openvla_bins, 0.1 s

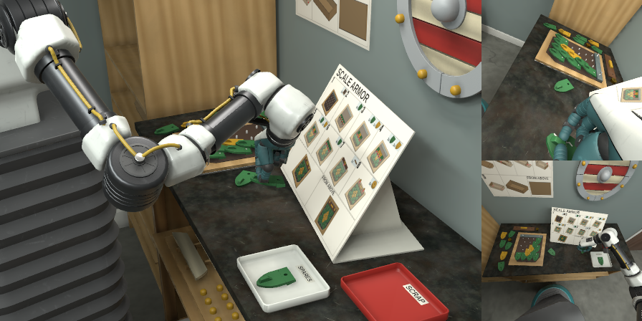R 41 39 1333, -13 90 42, -10 -43 90, 0, tips 17 35 106, 19 54 108, 6 45 63, -10 43 56, -22 42 50. Base. Camera 748, -4 -90 -44

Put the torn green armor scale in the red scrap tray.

128 128 128 128 128 128 0 128 128 128 128 128 128 128 128 128 128 128 128 128 128 128 123 116 126
